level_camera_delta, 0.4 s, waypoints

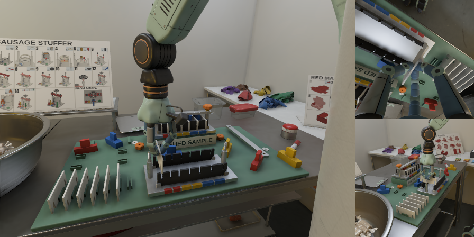R -51 251 430, 0 100 1, -97 0 -26, 2, tips 0 -11 146, 6 4 146, -7 4 146. Base. Camera 1225, 1 35 94, 100 -2 0

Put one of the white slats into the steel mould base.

R500503499500500496498t500507497i491494494m508494495 B500500500
